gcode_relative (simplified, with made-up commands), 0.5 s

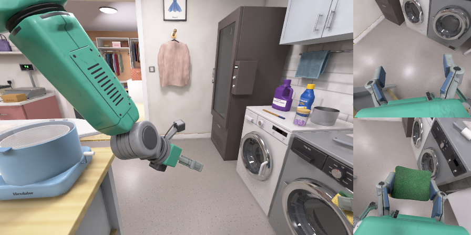R 488 -197 151, 75 13 -64, 17 -98 0, 71. L 485 214 130, 75 -13 -65, -17 -98 0, 116. Base. Head 28 20. Camera 125 43 420, 83 44 -35, 47 -88 0

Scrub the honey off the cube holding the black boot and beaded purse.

T1 G91 G1 X-0.1 Y0.4 Z0.1 A0.0 B0.0 C0.0 S70.0
T2 G91 G1 X-0.1 Y0.4 Z0.0
M100 (base) 161.6 2.4 1.6
